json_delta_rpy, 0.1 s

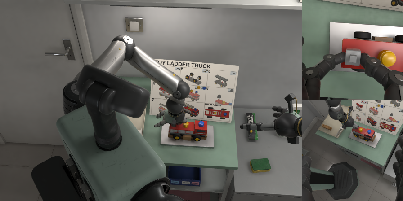R 549 -108 511, -9 78 -61, 97 -8 -24, 126, tips 0 -75 145, 23 74 147, 0 74 147, -23 74 147. L 488 285 109, 17 25 -95, 77 -63 -2, 15, tips 0 18 144, 23 -78 145, 0 -16 146, -23 -84 143. Base. Camera -109 -486 1443, 34 54 -77, 83 -56 -3

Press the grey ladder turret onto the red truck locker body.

{"right": {"position": {"x": -0.3, "y": -0.1, "z": 0.1}}, "left": {"position": {"x": -0.3, "y": -0.1, "z": -1.8}, "grip": 0.00, "thumb": {"thumb_x": 0.0, "thumb_y": 2.1, "thumb_z": 1.5}, "middle": {"middle_x": 0.0, "middle_y": -3.0, "middle_z": 2.0}}}
